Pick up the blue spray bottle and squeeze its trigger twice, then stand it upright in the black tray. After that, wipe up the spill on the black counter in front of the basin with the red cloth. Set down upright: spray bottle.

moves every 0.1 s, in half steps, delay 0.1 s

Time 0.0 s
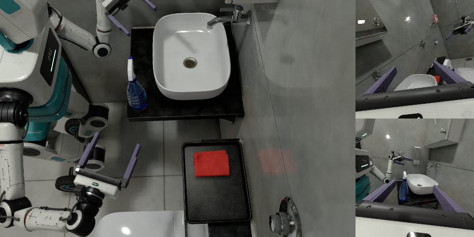C562 R449717348527507596596504472128e364745297 L462706465567507426428531438128e402771492

hold
R499504510497498499500
R503510527493494500500
R505520549486488500500
R505528568480484499500
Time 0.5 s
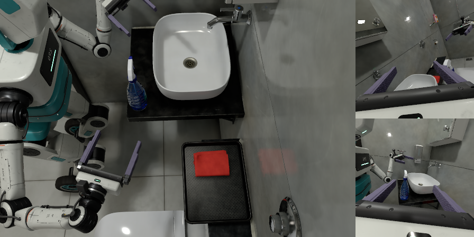C562 R449719352524511596597503475128e365744296 L462706465567507426428532438128e402771492

R506532579476482499500
R505534585473482498500
R507536588473480498500
R508538590471480499500
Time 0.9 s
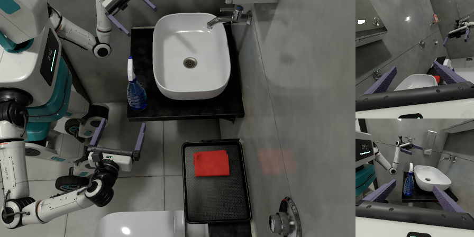C562 R450726370510529595599499489128e373736294 L462706465567507426428532438128e402771492

R508538590471480499500
R506538591471478499500
R508536590473480498500
R508534583475482497500
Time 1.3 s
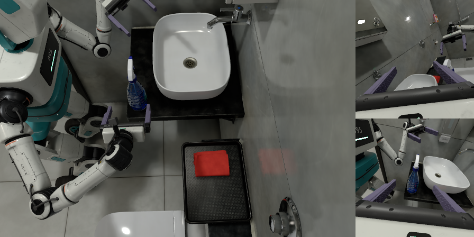C562 R452734389495549587600499507128e393738302 L462706465567507426428532438128e402771492

R505528568477484498500
R506520551483488499500
R503512531490494499500
hold
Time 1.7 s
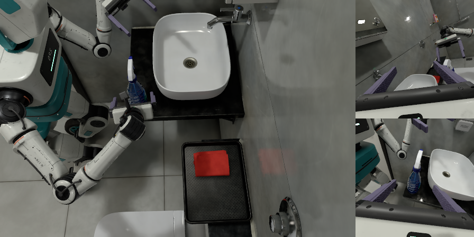C562 R453740403486561578598500518128e409737314 L462706465567507426428532438128e402771492

hold
hold
R500500500
R500502500
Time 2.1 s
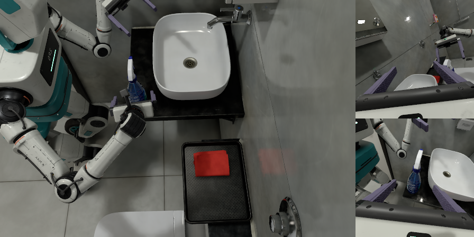C562 R453740403486562577598500518128e410737315 L462706465567507426428532438128e402771492

R500510500e501512502 L500510500e500510500
R500524500e502528503 L500526500e500526500
R501540502e501540502 L500540500e499540498
R500550500e498546501 L500548500e493546497
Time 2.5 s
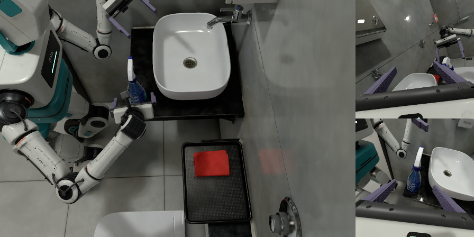C562 R453744403486562577598500518128e410740315 L462710465567507426428532438128e402774492

R500548500e497544499 L500548500e492546498
R500542500e499540498 L500542500e497542499
R500540500e500538500 L500540500e500540500
R500532500e503536501 L500532500e507534503
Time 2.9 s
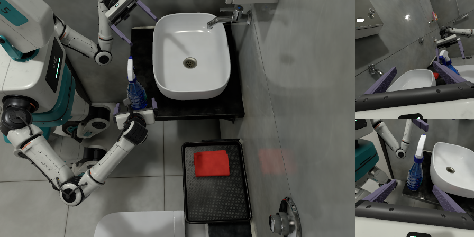C562 R453754403486562577598500518128e409750315 L462720465567507426428532438128e401784491

R500518500e506526501 L500518500e512522504
R500504500
hold
hold
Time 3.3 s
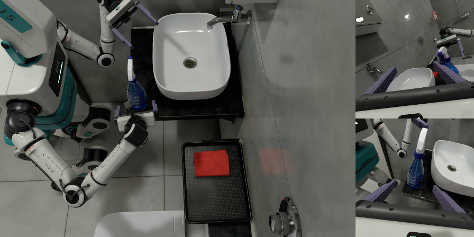C562 R453758403486562578598500518128e410755315 L462723465567507426428531438128e403789492

hold
R498514511500500500497
R495528525503500501491
R493544540
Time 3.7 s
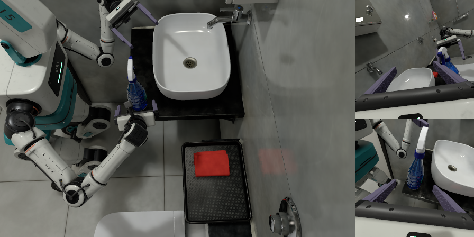C562 R453760405486561578598500518128e410756315 L462723465567507426428532438128e402788492

R490556551503498501486
R488562560
R488562562503500501500
R488550560
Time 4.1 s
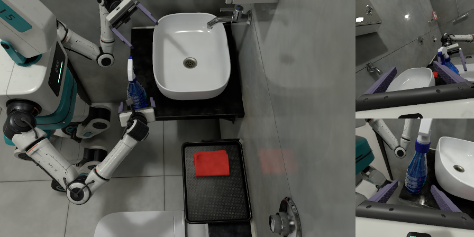C562 R451772417485560579598500519114e409762319 L462723465567507426428531438128e402789492

R490540554
R491530546
R494522535502500499497
R496510519502500499497
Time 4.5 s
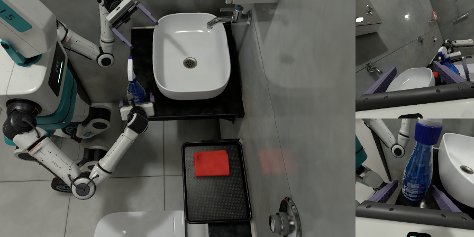C562 R449780428485559579598500519114e410768324 L462723465567507426428532438128e402789492

hold
R500500500
R502500499500500500460
R502500499500500500460
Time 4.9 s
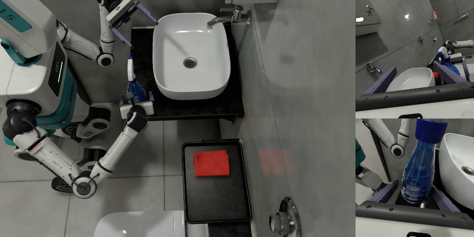C562 R449781429485559580598500519101e410769325 L462723465567507426428532438128e402789492

R500500500500500500460
R500500500500500500490
R500500500500500500490
R500500500500500500490
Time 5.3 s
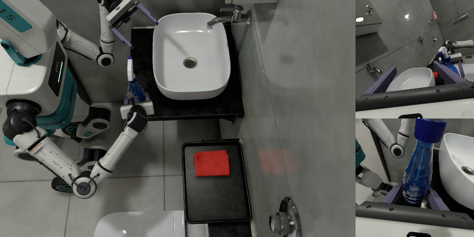C562 R449781429485559580598499519072e410769325 L462723465567507426428532438128e402789492

R500500500499500503490
R500500500499500503490
R500500500500500500490
hold
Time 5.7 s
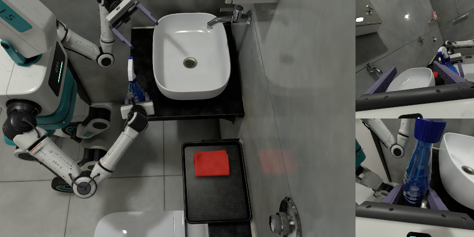C562 R449781429485559579598500519071e411769326 L462723465567507426428532438128e402789492

hold
R491484496
R483466492500502500500
R489448483502510499500
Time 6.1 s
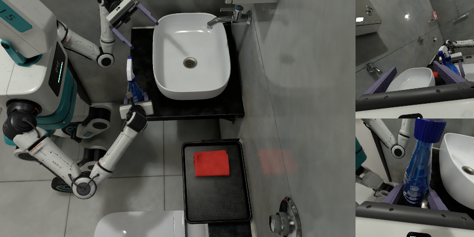C562 R447779429485559579598500518071e410769325 L462723465567507426428531438128e402789492

R507444474500518500500
R532460472500526500500
R555480474502532499500
R564492473503536501500
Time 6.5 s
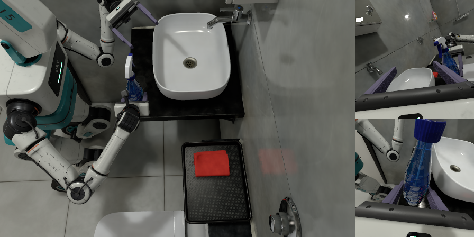C562 R451770424498559580600500502071e409764319 L462723465566507426428532438128e402789492

R565492472501538502500 L501500497
R564490473500538500500 L509498485502500503500e502496515
R564490471499538498500 L519496467504502510494e511486529
R563492472500536500500 L532496446508504516500e530470517
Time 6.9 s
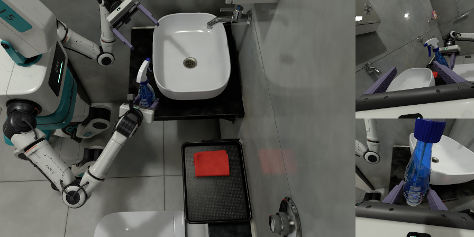C562 R465769418521559578597500474071e406762316 L463723463566509426427531439128e403788493

R563492472502536499500 L543494430508504521488
R563492469501538497500 L547492418511504524500
R562490470500538500500 L550492411512506526483
R562488470500536500500 L552492410513506527500
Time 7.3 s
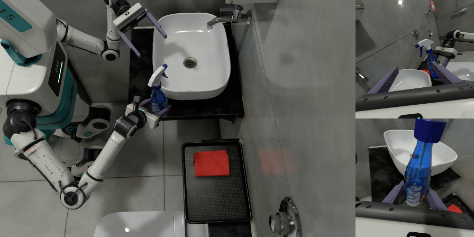C562 R481767410544559567583501445071e406760314 L474721444559528424419521445111e415775492

R561490468500536500500 L552490410513504527495
R558492468500534500500 L551490408512504526500
R554492473501532497500 L549490409512506526496
R543492477501526497500 L548490415511506524500
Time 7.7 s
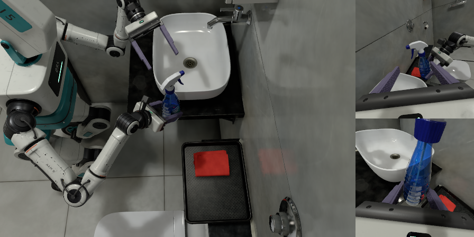C562 R494766404560559554566500425071e409760317 L485720424548547426414509450102e425757483

R528494484500518500500 L541490424508504521500
R513496491500508500500 L532492439508502516500
L522494457505502511500
L509496477
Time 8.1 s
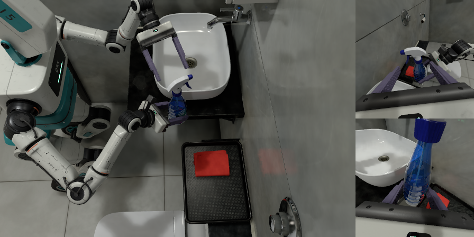C562 R498765401564559549560500420071e411760318 L492718412540557428412501452102e428745477

L503498493500500500497
L500498500500498500497
hold
hold
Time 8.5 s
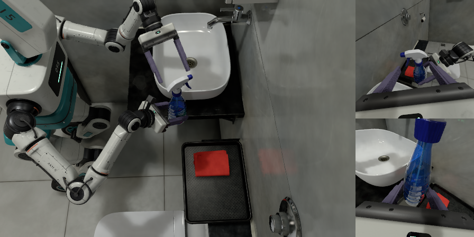C562 R498765401564559549560500420071e410760318 L493718410539558428412500452099e428742475

hold
hold
L505508490499502498500
L514516477
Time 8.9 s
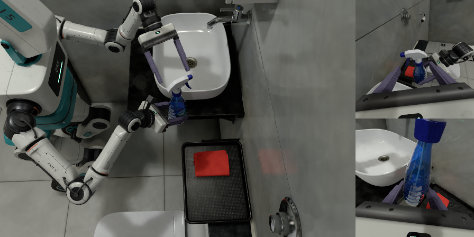C562 R498765401564559549560500420071e410760318 L493718410539557428412500452099e428742475

L521526465500502500500
R500496500 L522532460500502500497
L524536456500502500500
L524534456
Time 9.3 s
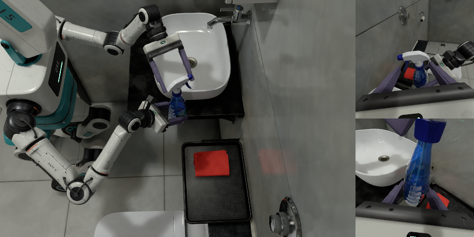C562 R498765401564559549560500420071e410760318 L498724402538557427411500454099e428742472

L520526464499502498500
L514520474
L509512487
hold
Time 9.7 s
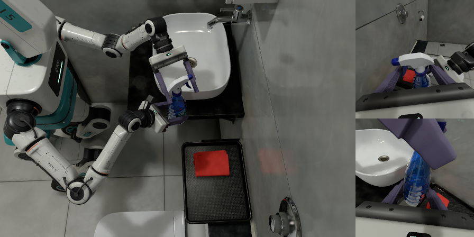C562 R498765401564559549560500420071e411760318 L502730394537557427411500455096e427742468

hold
L498500501500500500460
L498500501500500500460
L500498500500500500460
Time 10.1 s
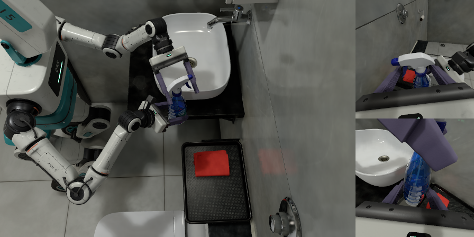C562 R498765401564559549560500420071e410760318 L502730394537557427411500455084e427743468

L500498500500500500461
hold
hold
hold
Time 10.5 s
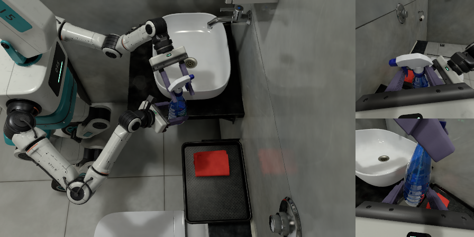C562 R498765401564559549560500420071e411760318 L501730394537557426411500455059e427742468

hold
hold
hold
hold
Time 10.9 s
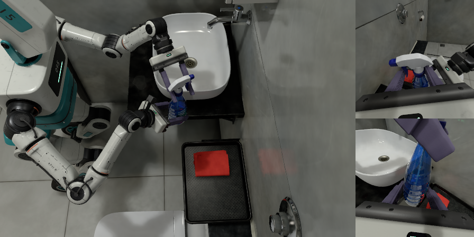C562 R498765401564559549560500420071e411760318 L501730394536557426411499455058e427742468

hold
L501500502501500497529
hold
hold
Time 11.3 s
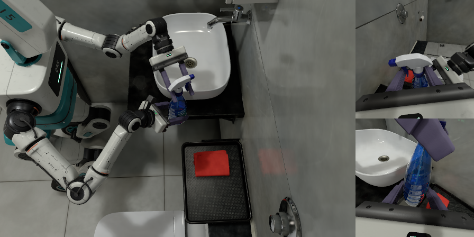C562 R498765401564559549560500420071e411760318 L501730394536557426411499455056e427742468

hold
L498500497502500499500
hold
hold
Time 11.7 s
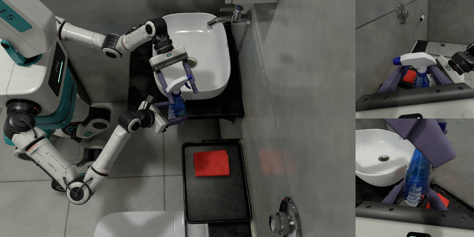C562 R498765401564559549560500420071e410760318 L502730394537557427411500455086e427742468

L498500501500500500460
hold
hold
hold
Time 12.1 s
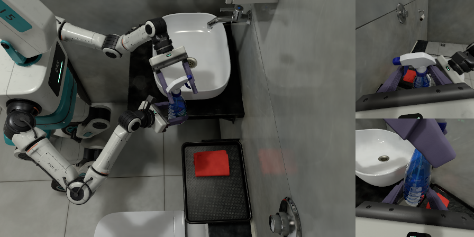C562 R498765401564559549560500420071e410760318 L502730394537557427411500455075e427743468

hold
hold
L501498502501500497539
hold
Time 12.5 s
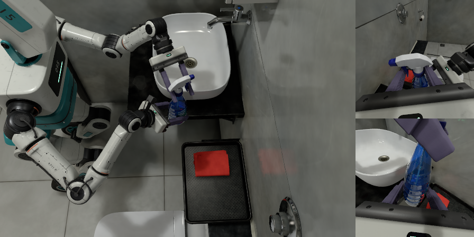C562 R498765401564559549560500420070e411760318 L501730394537557426411499455057e427742468

hold
hold
L500500500
L499500498500500500500
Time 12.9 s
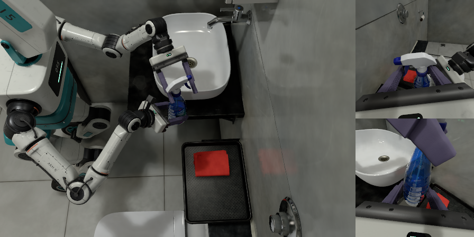C562 R498765401565559549560500420070e410760318 L502730395537557427411500455096e427743468

hold
hold
hold
hold
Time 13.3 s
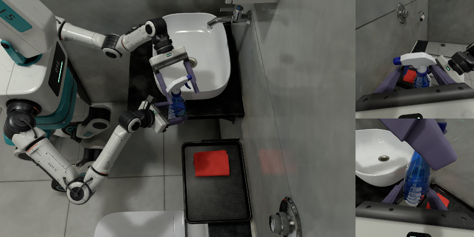C562 R498765401564559549560500420070e410760318 L502730394537557427411500455096e427743468

L493490512
L486480526500500500503
L478466543
R501498497500502500500 L473458555500500500504
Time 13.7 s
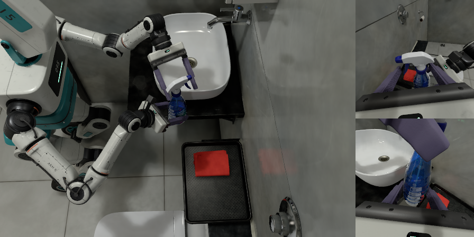C562 R498765401564559549560500420070e410760318 L500727398537557427411500455096e427743469

R506502487500506500500 L481456571
R516508473500512500500 L495464584504500502500
R527514454500522500500 L515478590505498504500
R537518439500528500500 L531488589504498502500
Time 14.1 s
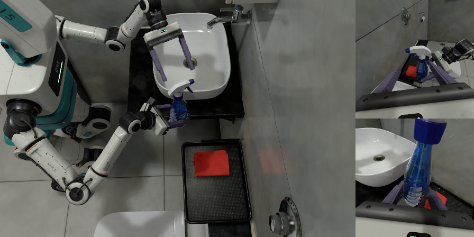C562 R500767397567559544555500416070e410760318 L497718415537558428411500454100e429740476

R542522428499532498500 L537496583504498502500
R543524423499534498500 L536500574504498502500
R544524417500536500500 L529500557504498502500
R546528416500536500500 L520500539
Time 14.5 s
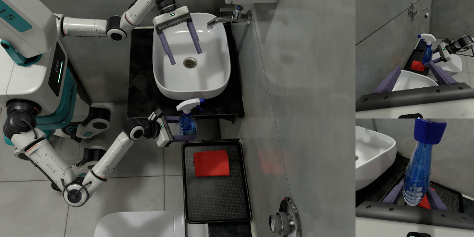C562 R510772381576559526532500405070e408762316 L505718432537561430412500453100e430734485

R548532412499534498500 L510500520
R549538409499532498500 L502500506502498499500
R547542410500528500500 L500500500
R548542415502524499500
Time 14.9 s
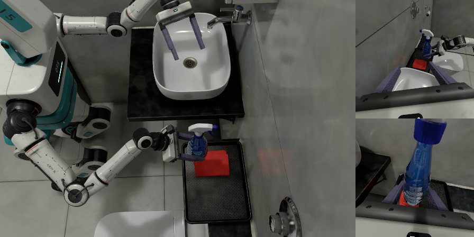C562 R520781361580559506508500400070e407764317 L507718436538562431412500453100e430731488

R547544418501518497500
R545548419499516498500
R545552419500514500500
R543552423500512500500
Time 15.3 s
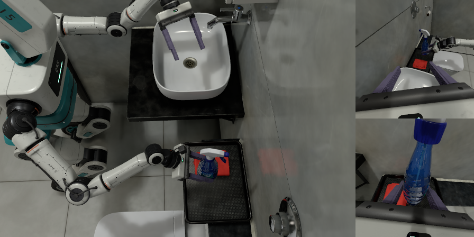C562 R531792343581559495493500400070e407766319 L507718436538562431412500452100e430731487

R536558434499510498500
R529566448499508498500
R518572469500506500500
R510570482
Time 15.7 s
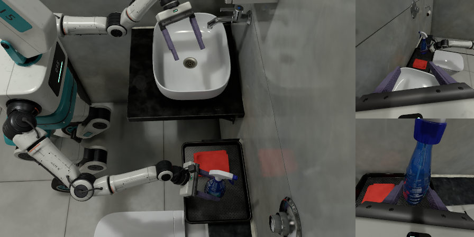C562 R538806329580559489486501401070e410767323 L507718436538562431412500452100e430731487

R504558495497502499500
R500544500
R499522506
hold
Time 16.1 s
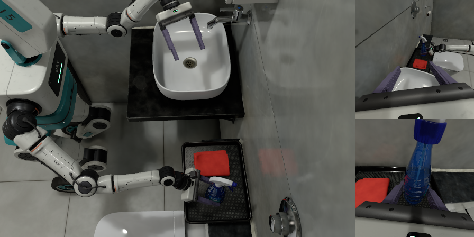C562 R539818327580559487484499401070e411770327 L507718436538562431412500452100e430731487

hold
hold
hold
hold
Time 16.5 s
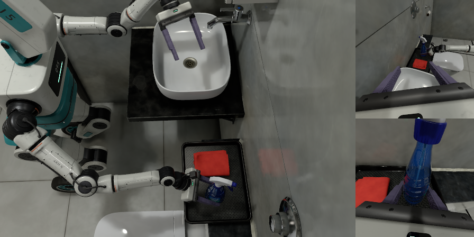C562 R539818328580559487485500401070e411771328 L507718436538562431412500452100e430731487

R500494500
hold
hold
hold
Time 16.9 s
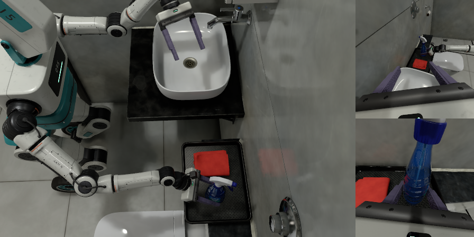C562 R539818328580559487485500401070e411771328 L507718436538562431412500452100e430731487

R500500500
R500504500
R501506502
R498508501
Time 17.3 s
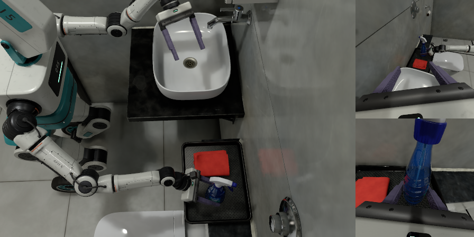C562 R539819328580559487485500401070e411771328 L507718436538562431412500452100e430731487

R498508501
R500510500
R500510500
R498498501
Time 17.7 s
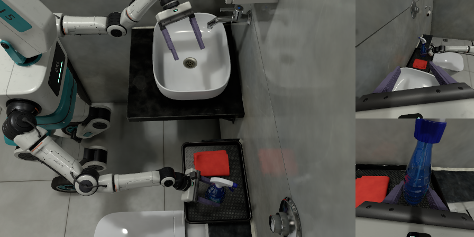C562 R539820328580559487485499401070e411771329 L507718436538562431412500452100e430731487

hold
R499498498
hold
hold
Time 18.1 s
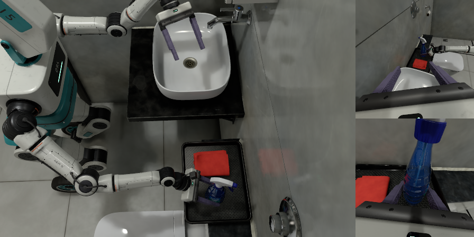C562 R539820328580559487485500401070e411771329 L507718436538562431412500452100e430731487

hold
R500500500500500500540
R500500500500500500540
R500500500500500500540
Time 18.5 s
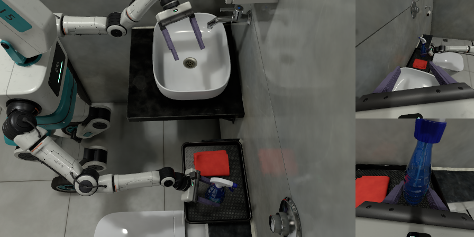C562 R539820328580559487485500401070e411771328 L507718436538562431412500452100e430731487

R500500500500500500536
hold
hold
R496500500
